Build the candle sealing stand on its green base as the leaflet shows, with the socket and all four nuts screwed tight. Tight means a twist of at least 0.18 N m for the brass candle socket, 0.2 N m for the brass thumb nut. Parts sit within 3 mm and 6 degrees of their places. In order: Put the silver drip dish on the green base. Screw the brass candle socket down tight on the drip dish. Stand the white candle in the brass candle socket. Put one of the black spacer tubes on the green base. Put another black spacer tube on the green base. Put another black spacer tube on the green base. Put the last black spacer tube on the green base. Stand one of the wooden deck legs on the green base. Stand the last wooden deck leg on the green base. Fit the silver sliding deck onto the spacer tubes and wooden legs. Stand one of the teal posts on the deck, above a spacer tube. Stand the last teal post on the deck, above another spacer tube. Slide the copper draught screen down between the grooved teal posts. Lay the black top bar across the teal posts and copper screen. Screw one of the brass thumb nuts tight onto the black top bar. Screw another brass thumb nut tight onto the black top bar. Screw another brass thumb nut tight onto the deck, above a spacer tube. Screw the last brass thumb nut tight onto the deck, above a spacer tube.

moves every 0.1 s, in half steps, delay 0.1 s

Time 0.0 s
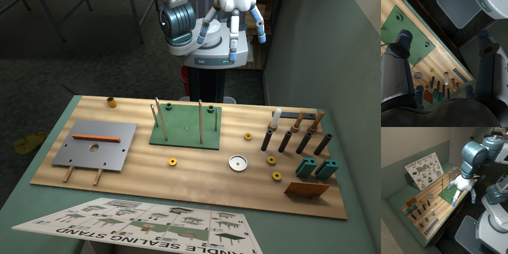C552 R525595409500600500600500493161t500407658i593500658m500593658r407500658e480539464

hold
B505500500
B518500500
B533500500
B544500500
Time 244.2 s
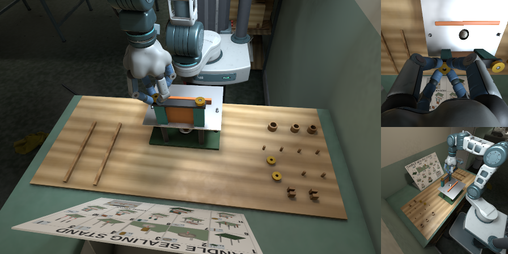C552 R470605360500600499560500420019t500481657i519500657m500519658r481500657e489539430

R500504503t499512494i481506490m496478488r519505490
R499506501t499512494i481506490m495478487r519505490
Rt499512494i481506490m495478487r519505490
R500506503t499512494i481506490m495478487r518505490
R504502504t499512494i481506490m495478488r518505491
R501502504t499512494i481506490m495478488r517505491
R499504501t499512494i482506490m495478488r517505492
Rt499512494i482506490m495478488r518505491
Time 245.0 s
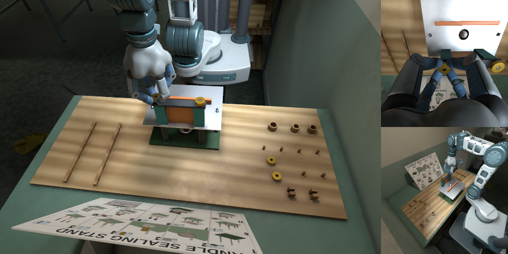C552 R470605360500600499560500420019t500481657i519500657m500519657r481500657e489539430

R499506501t499512494i482506490m495478488r519505490
Rt499512494i482506490m495478488r520505490
R499504501t499512494i482506490m495478488r519505490
R503502503t499512494i482506490m495478488r518505491
R504500504t499512494i481506490m495478488r518505491
Rt499512494i482506490m495478488r517505491
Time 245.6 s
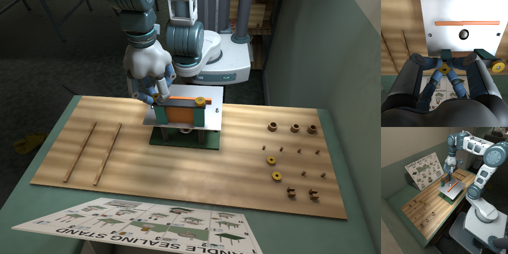C552 R470605360500600499560500420019t500481657i519500656m500519657r481500657e489539430

R507498502t499512494i482506491m495478488r518505491
R503498503t499512494i482506491m495478488r518505491
R501500501t499512494i482506491m495476487r518505491
R501502501t499512495i482506491m495478488r519505490
R501504501t499512494i482506491m495478488r519505490
R501506501t499512494i482506491m495478488r519505490
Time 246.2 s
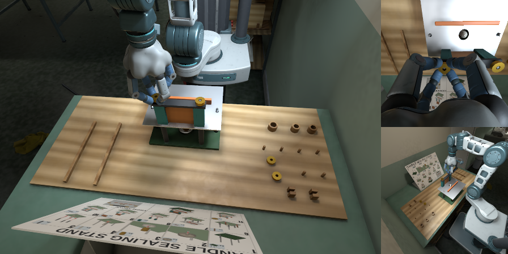C552 R470605359500600500560500420019t500481657i519500657m500519657r481500657e489539430

Rt499512494i482506491m495478488r519505490
R504504502t499512494i482506491m495478488r518505491
R507502499t499512494i482506491m495478488r518505491
R501502499t499512494i482506491m495478488r517505491
R500502500t499512494i482506491m495477487r517505491
R500504500t499512494i482506491m495478488r520505490
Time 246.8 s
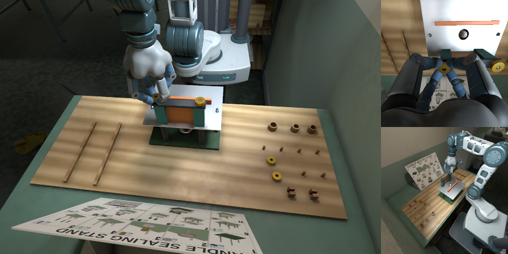C552 R470605359500600500560500420019t500481657i519500657m500519657r481500657e489539429

Rt499512494i482506491m495478488r519505490
Rt499512494i482507490m495478488r519505490
Rt499512494i482507490m495478488r518505490
Rt499512494i482507490m495478488r518505490
Rt499512494i482507491m495478488r518505491
R500500500t499512494i482507491m495478488r517505491
Rt499512494i482507490m495478488r517505491
Rt499512494i482507490m495478488r519505490
Rt499512494i482507490m495478488r519505490
Rt499509496i487503494m497484492r513503494
Rt500503499i496501498m499495498r504501498
Rt500499500i501500500m500501500r499500500
Rt500497500i503500500m500503500r497500500
Rt500496500i504500500m500504500r496500500
hold
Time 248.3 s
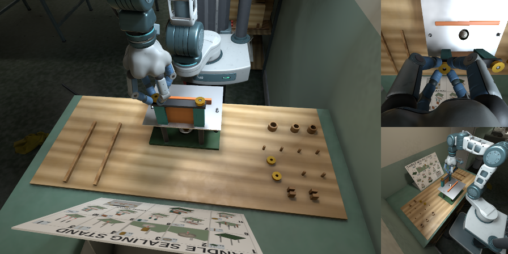C552 R470605359500600500560500420025t500478657i522500657m500522658r478500657e489539429

Rt500498500m500504500
Rt500498500i502500500r498500500
Ri502500500
hold
Rr499500500
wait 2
R493502510t500499500
R483504516501500499500
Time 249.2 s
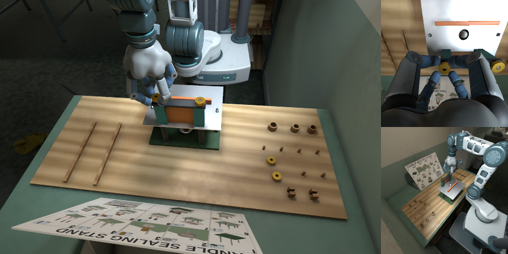C552 R470605360500600500560500420033t500474657i526500657m500526658r474500657e489539429

R473504503
R472502482
R490502466m500495498
R515500461
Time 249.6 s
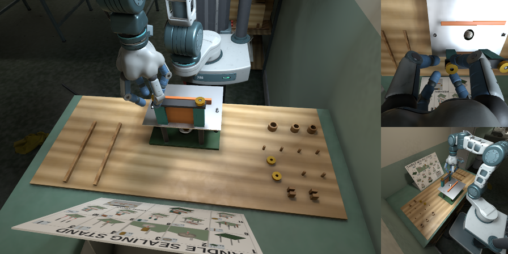C552 R465605359501600501560500420035t500474657i534500659m500527658r474500657e487539426

R539502469i491500498
R547502489i488500497
R539500521i493500498r501500500
R536502541t500511496i493500496m500493497r507500497
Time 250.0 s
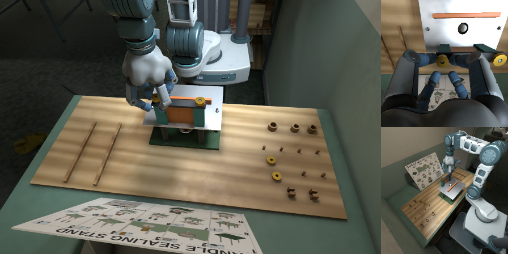C552 R472605357500600501560500420040t500467659i525500657m500526657r474500657e489539426

R514500544t500517494i488500494m500485494r515500494
R485500542t500516494i484500492m500482492r522500490
R461502534i489500495m500487494r525500489
R451500518t500502499i498500499m500497499r523500491
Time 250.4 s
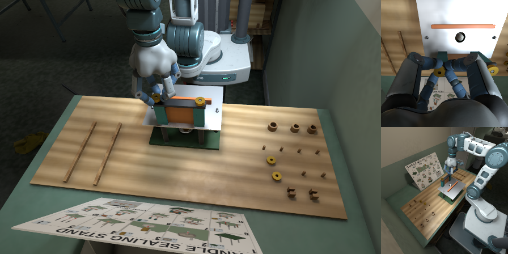C552 R472605362500600499561499421014t500483653i513500651m500516653r468500659e490539433

R454502492t500489505i515500507m500507503r504500499
R458504470i516500508m500502501r501500500
R483504458i513500506r494500502
R514504457i505500502m500495499
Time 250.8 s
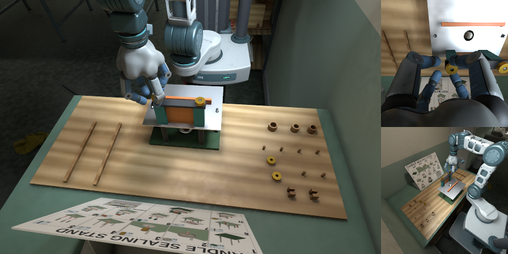C552 R465605360501600501561500421036t500475657i530500658m500530658r477500657e487539428

R541502467i497500499
R550502489i491500498
R543500520i492500498
R537500539t500506498
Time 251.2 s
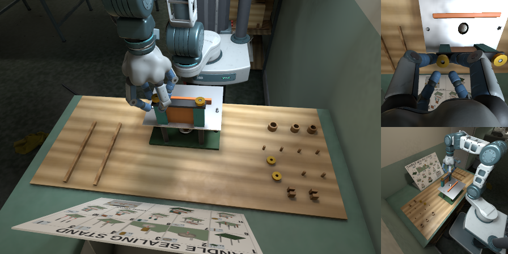C552 R472605357500600501560500420041t500467659i529500658m500526658r474500657e489539426

R516500543t500509497
R482500542t500507498
R459502533t500502500r508500498
R452502513t500499501r512500497
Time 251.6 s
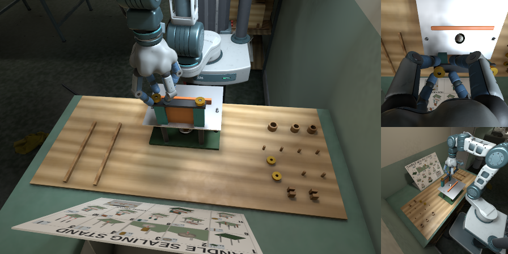C552 R471605364500600500561500420032t500476657i527500658m500527658r468500659e489539433

R460502480r510500497
R464502459m500494498r503500499
R487502454t500499500m500490497r499500500
R518500458i498500499m500493497
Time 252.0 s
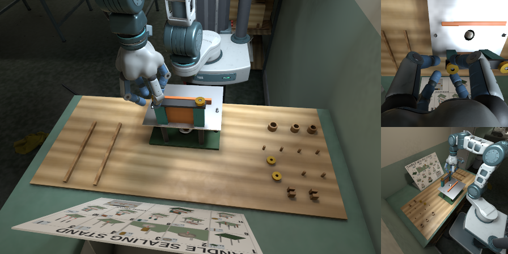C552 R465605359501600501560500420034t500474658i534500660m500527658r476500657e486539426

R542502469i491500497m500498499
R547502489i487500496m500501500
R540498522
R536500541t500506498i498500499
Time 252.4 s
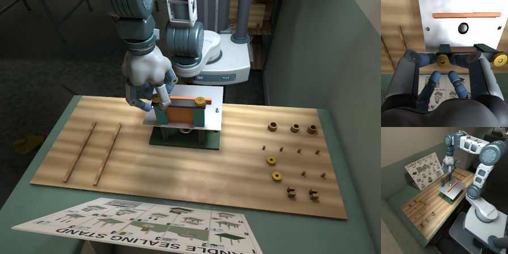C552 R472605357500600501560500420040t500467660i525500657m500526657r474500657e489539426

R516500543t500509497i501500500
R483500541t500507498i502500501
R459502533t500502499r508500498
R452502513t500499500r512500497
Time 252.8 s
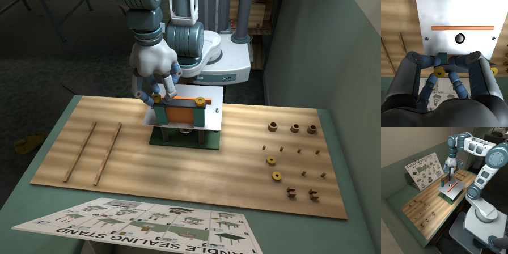C552 R472605363500600500561500420031t500476657i525500657m500526657r465500660e490539433

R460502480r510500497
R464502459m500493498r502500499
R489502456m500490497r499500500
R518500458t500499501m500493498r498500501
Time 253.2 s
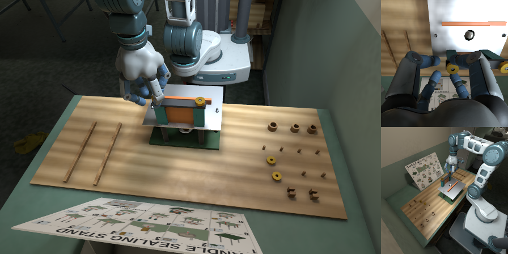C552 R465605359501600501560500420034t500474657i533500659m500527657r475500657e486539426

R542502466i492500498m500498500
R546502487i488500497m500501501
R533500521i490500497
R524500538t500506498i498500499m500501500
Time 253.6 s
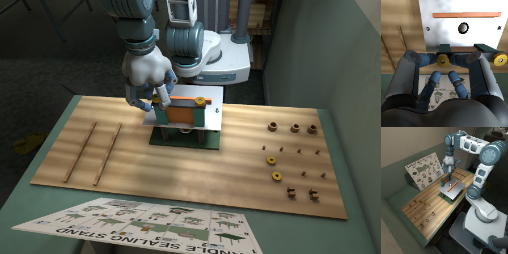C552 R471605357500600501560500420040t500468659i525500657m500526658r474500658e489539426

R504500524t500508497i501500500
R479500506t500507498
R476500501t500505498
R489500500t500501499
